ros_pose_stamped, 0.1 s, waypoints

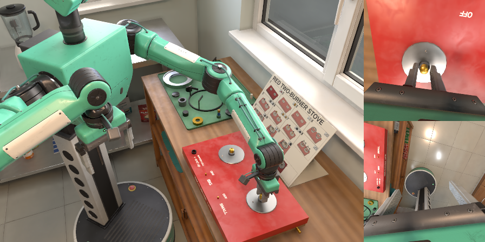R 421 -302 482, -1 0 -100, -30 -95 0, 110. L 747 38 99, 0 0 -100, -71 70 0, 27. Base. Camera 876 -677 1055, -40 65 -65, 87 49 -6
right_pose: {position: {x: 0.4214, y: -0.3018, z: 0.4820}, orientation: {x: -0.988, y: 0.152, z: 0.003, w: 0.002}}
right_gripper: {position: 0.1100}
left_pose: {position: {x: 0.7466, y: 0.0383, z: 0.0987}, orientation: {x: -0.385, y: 0.923, z: 0.000, w: 0.003}}
left_gripper: {position: 0.0267}
base: {forward: 0.0000, left: 0.0000, turn_left: 0.000}

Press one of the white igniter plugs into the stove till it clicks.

right_pose: {position: {x: 0.4215, y: -0.3022, z: 0.4819}, orientation: {x: -0.988, y: 0.152, z: 0.003, w: 0.001}}
left_pose: {position: {x: 0.7391, y: 0.0469, z: 0.1343}, orientation: {x: -0.384, y: 0.923, z: 0.001, w: 0.002}}
base: {forward: 0.0001, left: 0.0000, turn_left: -0.001}
